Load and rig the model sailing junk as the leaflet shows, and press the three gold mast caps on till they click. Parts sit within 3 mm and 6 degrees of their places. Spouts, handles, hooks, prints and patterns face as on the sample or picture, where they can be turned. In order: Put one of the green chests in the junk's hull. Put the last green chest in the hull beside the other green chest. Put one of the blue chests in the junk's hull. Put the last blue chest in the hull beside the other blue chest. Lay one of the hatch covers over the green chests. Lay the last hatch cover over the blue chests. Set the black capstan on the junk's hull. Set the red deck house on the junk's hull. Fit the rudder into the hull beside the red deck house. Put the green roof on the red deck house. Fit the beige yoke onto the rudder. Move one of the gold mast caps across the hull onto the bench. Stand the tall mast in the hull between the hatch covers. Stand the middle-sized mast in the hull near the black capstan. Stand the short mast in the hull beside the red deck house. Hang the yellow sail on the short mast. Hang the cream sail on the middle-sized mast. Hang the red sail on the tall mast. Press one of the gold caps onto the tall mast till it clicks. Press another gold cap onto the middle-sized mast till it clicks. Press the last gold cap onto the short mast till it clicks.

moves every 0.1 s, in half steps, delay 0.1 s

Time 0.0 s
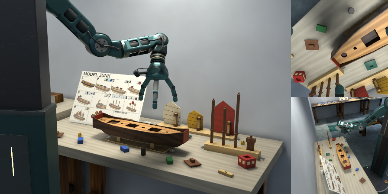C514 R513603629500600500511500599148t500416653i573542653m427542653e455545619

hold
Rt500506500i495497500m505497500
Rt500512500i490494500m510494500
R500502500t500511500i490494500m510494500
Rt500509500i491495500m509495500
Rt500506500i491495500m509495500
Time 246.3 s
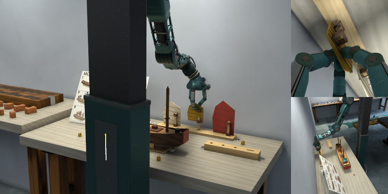C514 R564631715501600500400501498000t500493651i509505653m494503652e523558655

R468412524
R455416534
R447422541
R443428544
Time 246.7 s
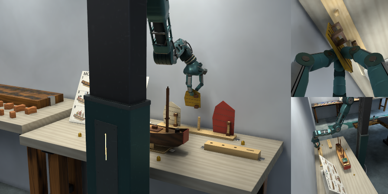C514 R558613719501600500400501498000t500493651i509505653m494503652e521558655

R441430544
R439432545500500500500
R439434545
R439440545
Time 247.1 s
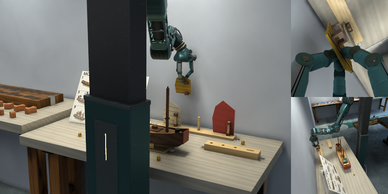C514 R546598728502600500400502498000t500493651i509505653m494503652e517553664

R443452542
R457478532500500500500
R473500520
R488506510
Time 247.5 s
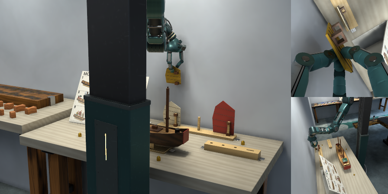C514 R535588736502600500400502498000t500493651i509505653m494503652e512547672

R497502504
hold
hold
B497500500
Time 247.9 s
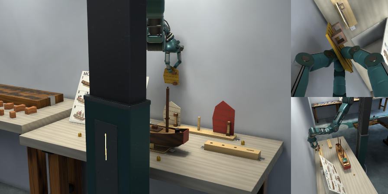C514 R533589738502600500400502498000t500493651i509505653m494503652e511546673

B489500500
B476500500
B464500500
B453500499
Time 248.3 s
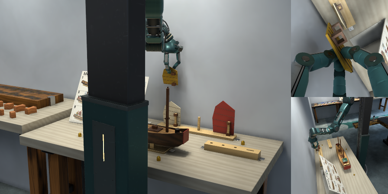C514 R531590736501600499400501498000t500493651i509505653m494503652e508546670

B444500499
B437500499
B434500499
B433500499
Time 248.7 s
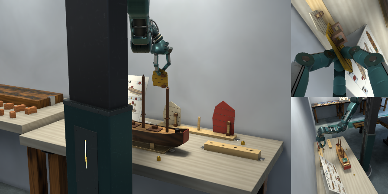C514 R516589718502600500400502498000t500493651i509505653m494503652e494546653

B434500499
B438500500
B445500500
B454500500
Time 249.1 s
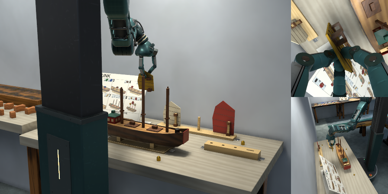C514 R498589696502600500400502498000t500493651i509505653m494503652e476546632

B464500500
B476500500
B489500500
hold
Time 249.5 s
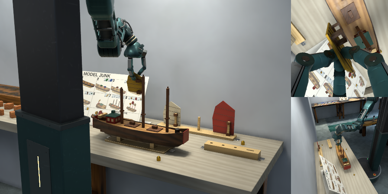C514 R488589684502600500400502498000t500493651i509505653m494503652e466546620

hold
hold
hold
hold
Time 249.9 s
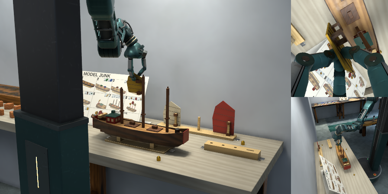C514 R488589684502600500400502498000t500493651i509505653m494503652e466546619

hold
hold
hold
E499500
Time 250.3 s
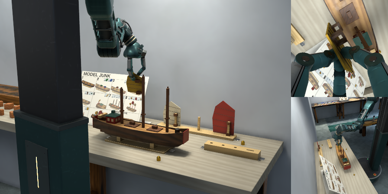C514 R488589684502600500400502498000t500493651i509505653m494503652e466546619

E486500
E458500
E424500
E399500
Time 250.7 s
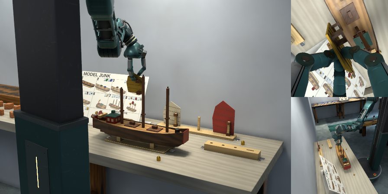C514 R488589684502600500400502498000t500493651i509505653m494503652e466546619

E392500
E407500
E439500
Rt500510493m515491489
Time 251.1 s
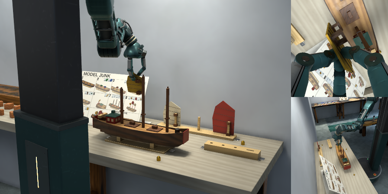C514 R488589684502600500400502498000t500493651i509505653m494503652e466546619

Rt500510494
Rt500509494m514492489
Rt500510494m514492490
hold
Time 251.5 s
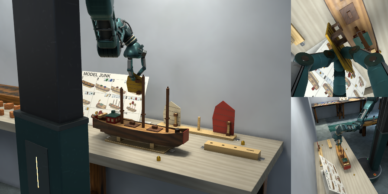C514 R488589684502600500400502498000t500493651i509505653m494503651e466546619

Rt500509494
R498498501t500510494
R486486502
R470472507
R453456513501502502500
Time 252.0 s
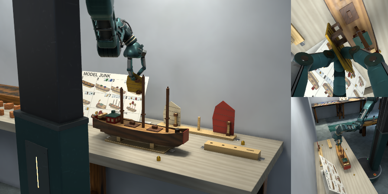C514 R487588684502600500400502498000t500493651i509505653m494503651e465546620

R443450515
R447456513499500503500t500511495
R461470511499500503500m515491490
R480486505
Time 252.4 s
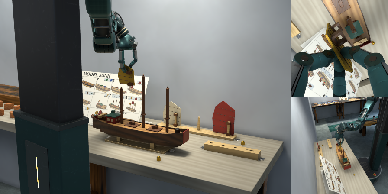C514 R476579687501600500400501498000t500493651i509505653m494503651e460542624

hold
hold
R502500499
hold
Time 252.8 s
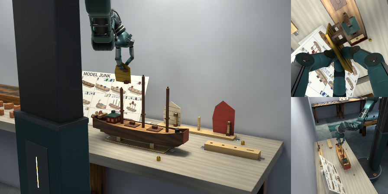C514 R474577688500600500400500499000t500493651i509505653m494504651e459540625

R492504497496500502500
R486506493493500503500
R482508490493502503500
R483508492493502503500
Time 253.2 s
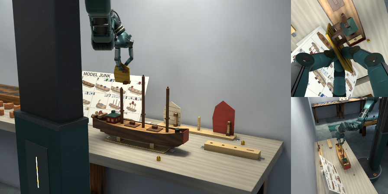C514 R472578687499600497400499499000t500493651i509505653m494504651e459540625

R486508493495500504500
R489508496497500503500
R494510496
R499510498
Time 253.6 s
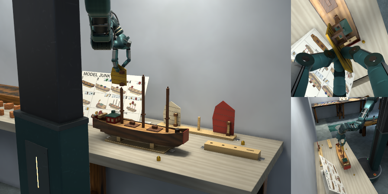C514 R469580685496600494400496500000t500493651i509505653m494504651e458539625

R500510500
R500510500
R500506500
hold
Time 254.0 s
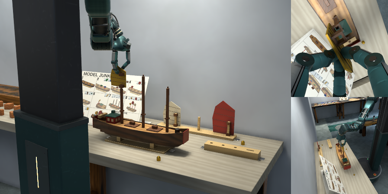C514 R469582685496600494400496500000t500493651i509505653m494504651e458540625

hold
R500506500
R500510500497500499500
R500514500
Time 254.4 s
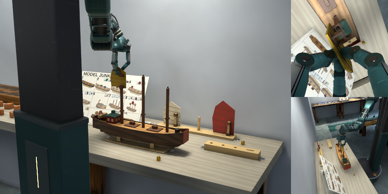C514 R469583685496600493400496500000t500493651i509505653m494504651e458540625

R500516500
R500528500
R502540499
R502544499
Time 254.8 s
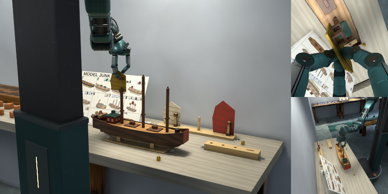C514 R469588685497600492400497500000t500493651i509505653m494504651e458540625

R502542499
R500532500
R500522500
R500510500
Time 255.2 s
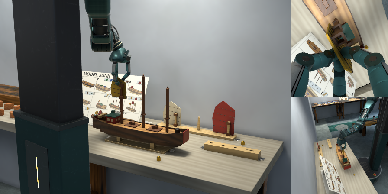C514 R469596685497600492400497500000t500493651i509505653m494504651e458541624

hold
hold
R500502500502500499500
R500506500
R500512500
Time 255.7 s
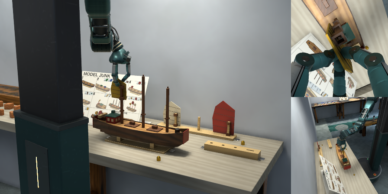C514 R469597685497600493400497500000t500493651i509505653m494504651e458541623

R499516498
R500524500
R500534500
R500540500
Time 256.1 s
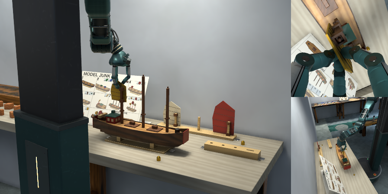C514 R469600685497600493400497500000t500493651i509505653m494504651e458542623

R500540500
R500530500
R500520500
R500510500
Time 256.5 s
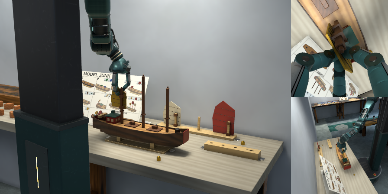C514 R469608685497600493400497500000t500493651i509505653m494504651e458541624

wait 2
Ri481489488
Rt500506496i487492491m510494493
Rt500496499i498499496m499501498
Rt500490501i505503499m492505501
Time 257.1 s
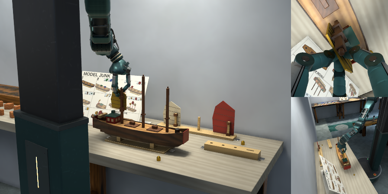C514 R469609685497600493400497500000t500493651i510505653m494504651e458541624

Rt500489502i506503500m490506502
Rt500491502i506503500m490506502
Rt500497501i503502501m496503501
hold
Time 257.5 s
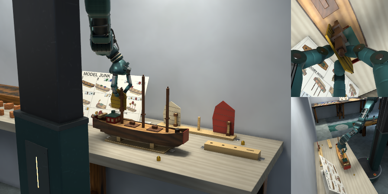C514 R469609685497600493400497500020t500481653i515509652m484509652e458541624

Rt500501500m501499500
Ri499500500
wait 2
R500482500t500498500i501501500m498501500
R500464500
R500444500
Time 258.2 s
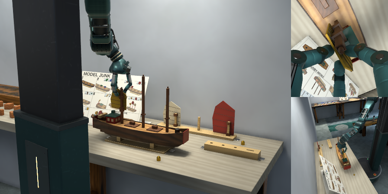C514 R469607685497600493400497500021t500481653i516509653m484509652e458541624

R505436498t500500499
R537438490502500499500
R570456479505500498500t500501500
R581498474505500498500m501500500
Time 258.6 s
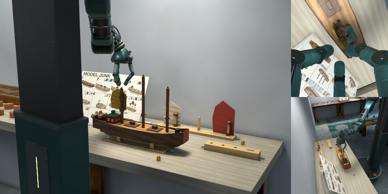C514 R474595684498600495400498500023t500480652i517510653m483510653e459543622

R569538477505498498500
R543554487
R515546495502500499500
R500526500502500499500
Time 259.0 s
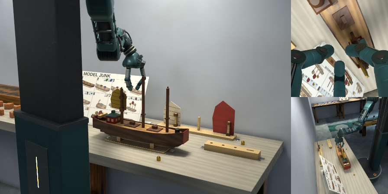C514 R486601680499600498400499499022t500481653i517510653m483510653e465549616

hold
hold
hold
hold
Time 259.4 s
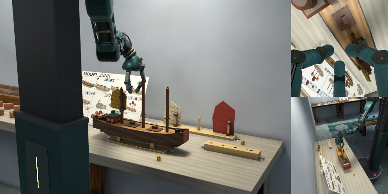C514 R485603680499600498400499499022t500481653i517510653m483510653e465550615

B506500500
B517500500
B531500500
B542500501
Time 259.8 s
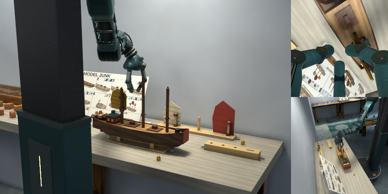C514 R487603683499600499400499499022t500481653i517510653m483510653e467550617

B552500501
B559500501
B565500501
B567500501
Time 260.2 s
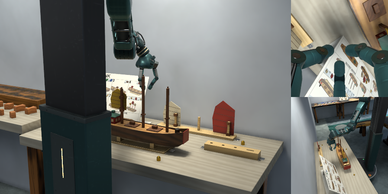C514 R503603701499600498400499499022t500481653i517510653m483510653e480550633

B567500501
B565500501
B560500501
B553500500
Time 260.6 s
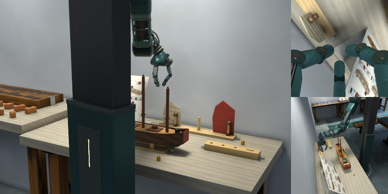C514 R520604722499600498400499498022t500481653i517510653m483510653e498550654

B543500500
B532500500
R496496495 B520500500
hold
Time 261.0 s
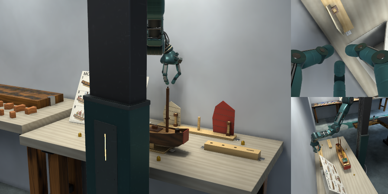C514 R531604735499600498400499498022t500481653i517510653m483510653e510550669

hold
hold
hold
hold
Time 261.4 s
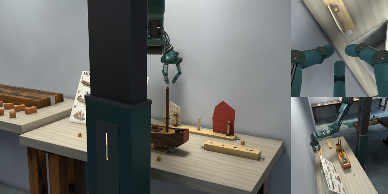C514 R531603735499600499400499498022t500481653i517510653m483510653e511549670

hold
hold
R500510500e500512500
R499526498e500528500
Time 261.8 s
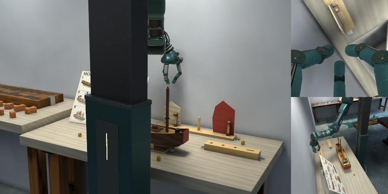C514 R531604736499600498400499498022t500481653i517510653m483510653e511550670

R499544498e500542500
R500552500e500546500
R501556502e500546500
R500550500e500544500
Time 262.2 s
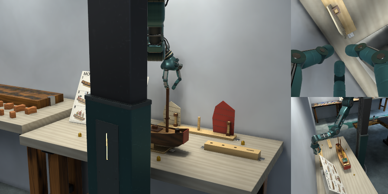C514 R531613735499600498400499498022t500481653i517510653m483510653e511557670

R500536500e500542500
R499520498e500534500
hold
R500500500
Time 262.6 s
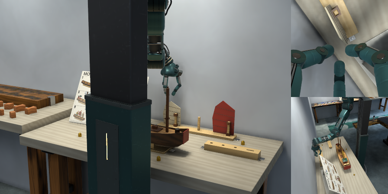C514 R531620735499600498400499498022t500481653i517510653m483510653e511565670

hold
hold
R511502491
R521506484502500499500
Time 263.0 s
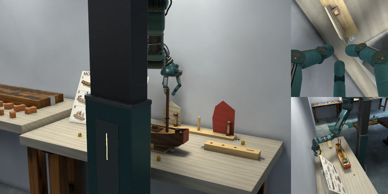C514 R531620735499600498400499498022t500481653i517510653m483510653e511566670

R526510480
R523508483504500498500
R512506488
R505502496
